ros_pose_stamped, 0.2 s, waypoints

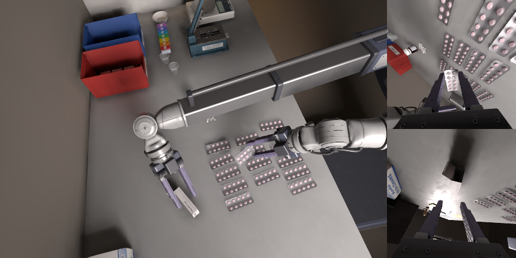R 854 106 77, -23 68 -69, -85 -49 -19, 44. L 619 -1 71, 61 -32 -72, -35 71 -61, 34. Camera 782 308 790, 1 -51 -86, -98 17 -12
right_pose: {position: {x: 0.8539, y: 0.1057, z: 0.0775}, orientation: {x: -0.813, y: 0.431, z: 0.285, w: 0.267}}
right_gripper: {position: 0.0440}
left_pose: {position: {x: 0.6193, y: -0.0008, z: 0.0709}, orientation: {x: -0.278, y: 0.886, z: -0.264, w: 0.261}}
left_gripper: {position: 0.0337}

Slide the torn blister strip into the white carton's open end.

right_pose: {position: {x: 0.8537, y: 0.1069, z: 0.0779}, orientation: {x: -0.814, y: 0.429, z: 0.285, w: 0.269}}
left_pose: {position: {x: 0.6417, y: 0.0108, z: 0.0841}, orientation: {x: -0.321, y: 0.855, z: -0.312, w: 0.263}}
left_gripper: {position: 0.0300}
